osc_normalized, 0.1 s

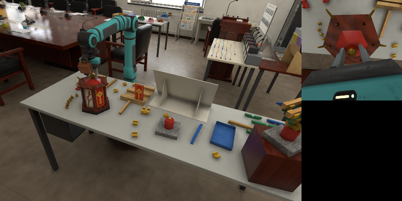R 581 -155 1008, 0 0 -100, 0 100 0, 42. Camera 1557 223 1518, -83 0 -56, -5 100 7

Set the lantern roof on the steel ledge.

[-0.001, -0.003, 0.003, 0.001, -0.010, 0.000, 0.97]
